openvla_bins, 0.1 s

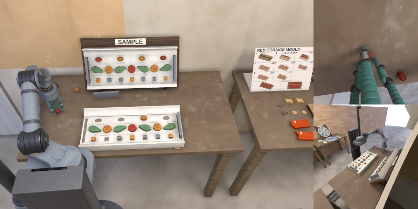R -636 33 1648, -1 64 77, 65 59 -48, 46. Base. Camera 1314, 2 -64 -76

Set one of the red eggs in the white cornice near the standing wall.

128 128 128 128 128 128 47 128 128 128
